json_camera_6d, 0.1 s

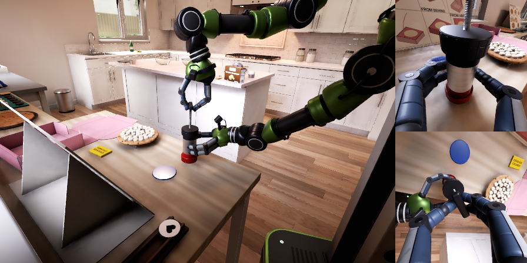R -23 -85 674, -28 85 45, -94 -35 7, 10, tips 0 -16 144, 12 7 146, -12 15 146. L -24 48 739, -96 27 -11, -22 -42 88, 43, tips 0 30 145, 12 -29 146, -12 -30 146. Base. Camera 417, 3 -91 -42
{"right": {"position": [-0.023, -0.085, 0.674], "rotation": [-0.215, 0.406, -0.888, -0.936, -0.346, 0.069], "gripper": 0.010, "thumb": [0.000, -0.016, 0.144], "index": [0.012, 0.007, 0.146], "middle": [-0.012, 0.015, 0.146]}, "left": {"position": [-0.024, 0.048, 0.739], "rotation": [-0.189, -0.865, -0.465, -0.217, -0.425, 0.879], "gripper": 0.043, "thumb": [0.000, 0.030, 0.145], "index": [0.012, -0.029, 0.146], "middle": [-0.012, -0.030, 0.146]}, "base": [0.000, 0.000, 0.000]}

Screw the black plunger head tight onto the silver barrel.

{"right": {"position": [-0.023, -0.086, 0.674], "rotation": [-0.199, 0.417, -0.887, -0.944, -0.325, 0.059], "gripper": 0.000, "thumb": [0.000, -0.002, 0.138], "index": [0.012, -0.006, 0.140], "middle": [-0.012, 0.002, 0.141]}, "left": {"position": [-0.024, 0.047, 0.739], "rotation": [-0.189, -0.865, -0.465, -0.218, -0.425, 0.879], "gripper": 0.028, "thumb": [0.000, 0.008, 0.138], "index": [0.012, -0.011, 0.140], "middle": [-0.012, -0.012, 0.141]}, "base": [0.000, 0.000, 0.000]}
